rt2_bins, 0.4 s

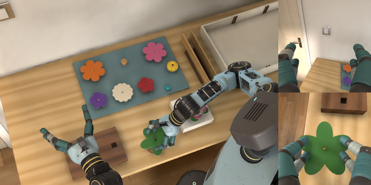R 358 0 76, 26 47 -84, 87 -50 -1, 61, tips 19 -39 131, 19 39 131, -19 40 131, -19 -40 131. L 538 246 472, 93 -37 -7, -37 -93 -1, 112, tips 19 66 131, 19 -66 131, -19 -66 131, -19 66 131. Base. Camera 150 486 1476, 24 -39 -89, -82 -56 3

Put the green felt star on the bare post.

0 128 128 108 128 128 128 114 128 128 128 128 128 128 128 127 128 128 129 127 128 128 128 128 128 128 0 128 128 128 128 128 128 128 128 128 128 128 128 128 128 128
